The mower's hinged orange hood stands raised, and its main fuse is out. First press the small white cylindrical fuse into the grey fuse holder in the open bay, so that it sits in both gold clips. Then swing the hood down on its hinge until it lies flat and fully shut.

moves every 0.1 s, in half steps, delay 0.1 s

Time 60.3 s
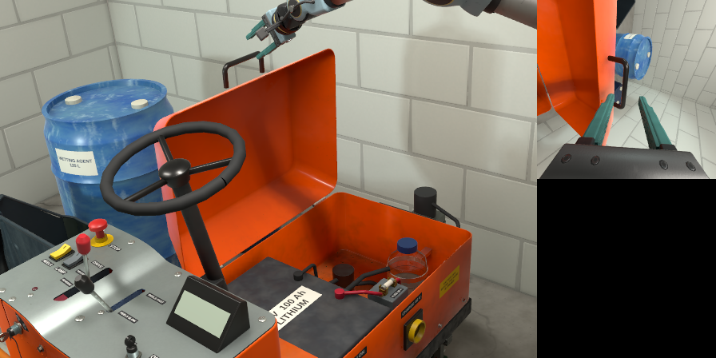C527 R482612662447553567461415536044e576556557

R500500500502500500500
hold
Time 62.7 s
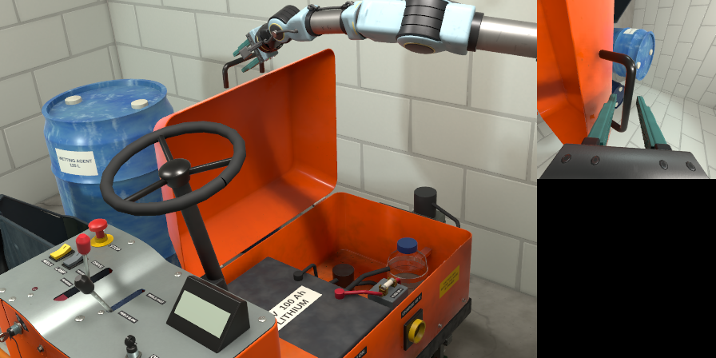C527 R471626678448552568460415535036e572585577

R500498500500500502464
hold
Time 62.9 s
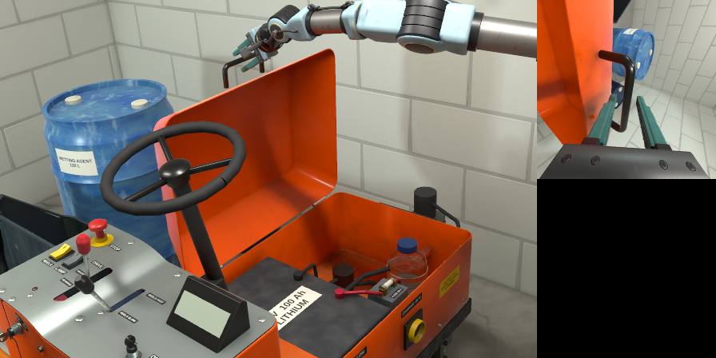C527 R471626679448552568461415535035e572585577

R502496498500500500500
hold
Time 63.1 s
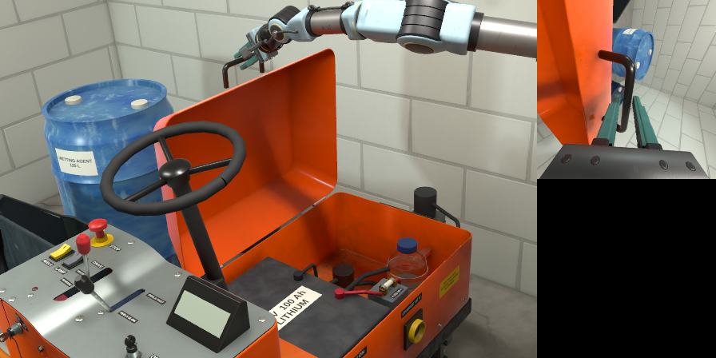C527 R471626679448552568461415535017e572585577

hold
hold
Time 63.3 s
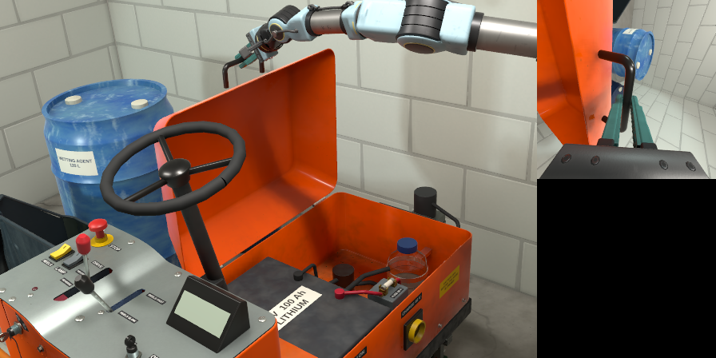C527 R471626679448552568461415536014e572585577

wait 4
R500496498
R499496496
hold
hold
R507494492
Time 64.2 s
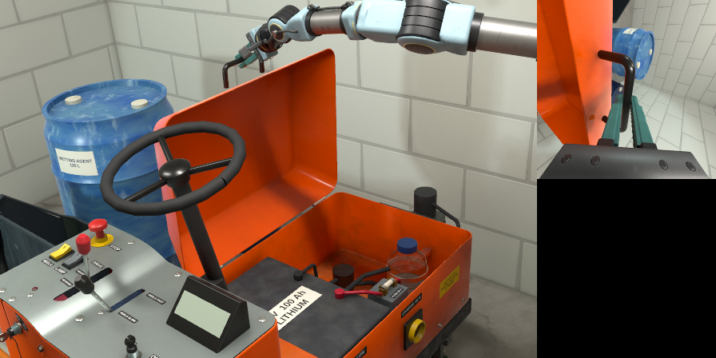C527 R471626679448552568461415536014e572585577

R515494484
R530492471500498498500
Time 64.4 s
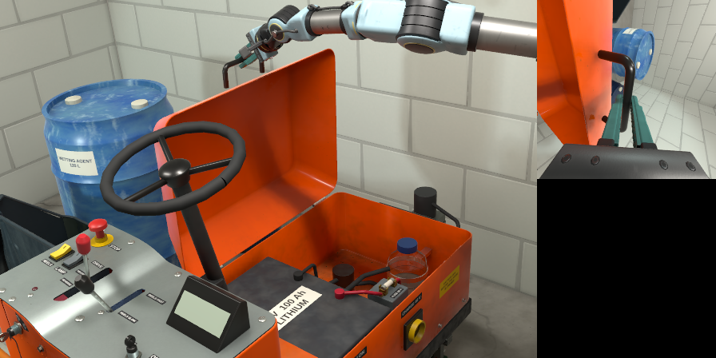C527 R471626678448552568461415536014e572584576

R546492457
R562494445497500495500
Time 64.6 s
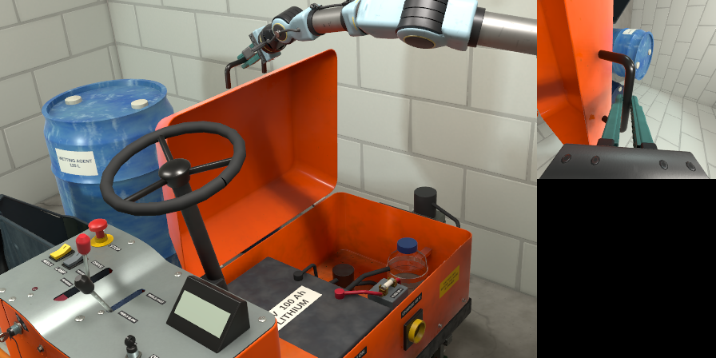C527 R473626676447552568462415535014e571579571

R574498437496500493500
R581502429496500491500
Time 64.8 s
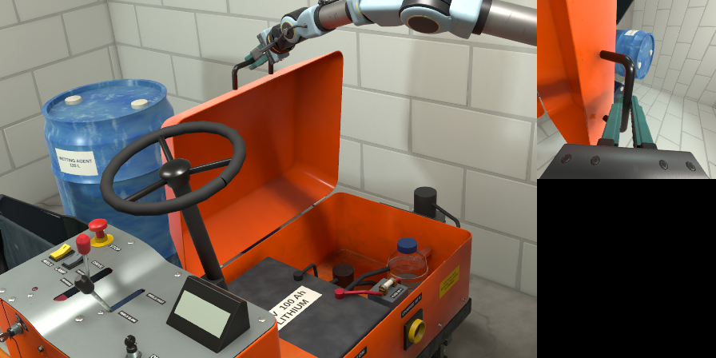C527 R479626671447552567461415536014e572569565

R583506429496500491500
R581512429496500493500
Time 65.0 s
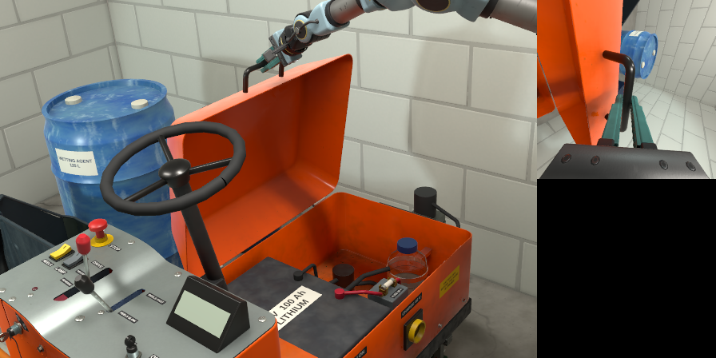C527 R485626665448554566460416537014e576557559

R581516431496500493500
R577520432496500493500
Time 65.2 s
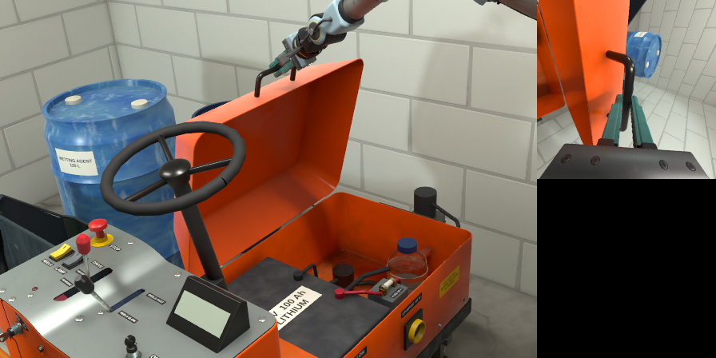C527 R493628657449556566459417538014e581548556

R578524434496500493500
R576530434496500493500
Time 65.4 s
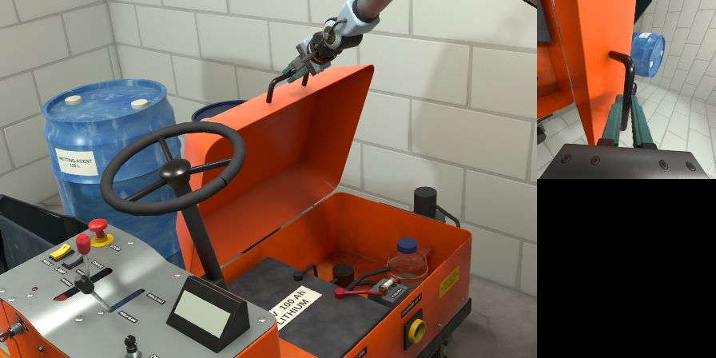C527 R503631648450557565457418539014e585541553

R574534435496500493500
R574538435496500493500
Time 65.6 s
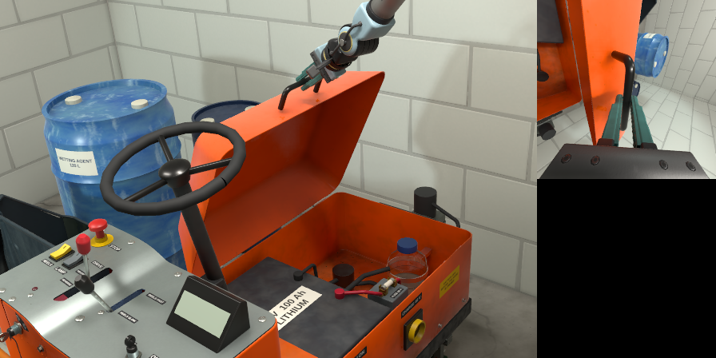C527 R511634641450558564456419540014e589536552

R572542435496500493500
R567546440496500493500
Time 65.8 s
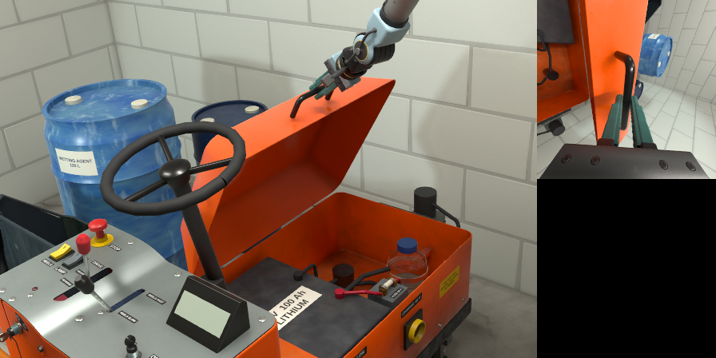C527 R517637636451559564456420540014e592533551

R567550440496500493500
R567556440496500493500
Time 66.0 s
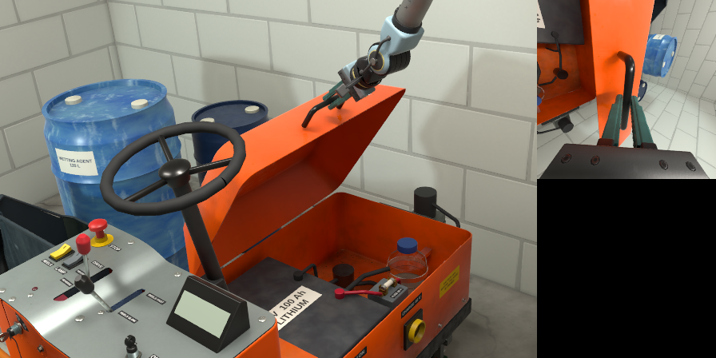C527 R526643628452561563455421541014e593531550

R563558441496500493500
R561564444496500493500
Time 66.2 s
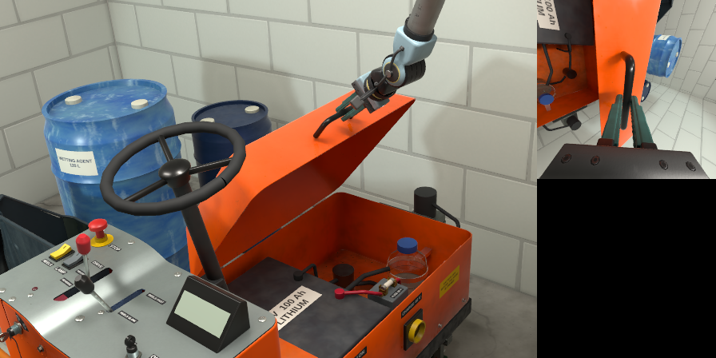C527 R532648623453562563454422542014e593531549

R557566444496500493500
R554570447
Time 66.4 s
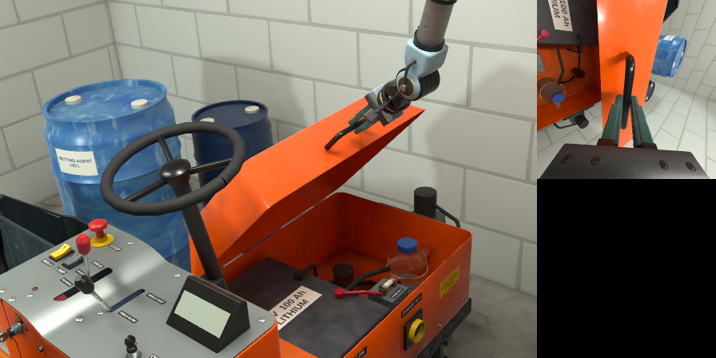C527 R540656615454563562453423543014e592532548

R552572450497500495500e464544485
R549576450497498495500
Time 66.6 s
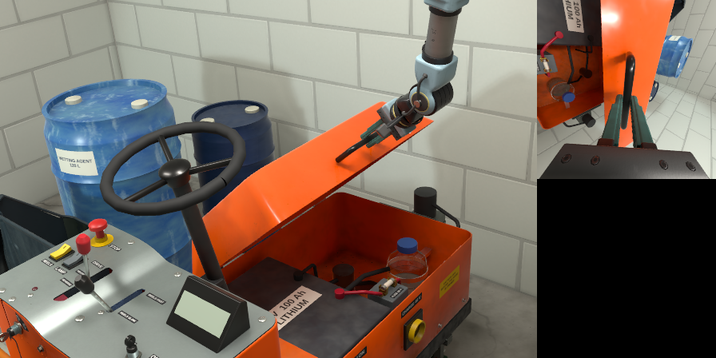C527 R547663610455564562452424544014e588536548

R547580453497498495500
R544582456497500495500
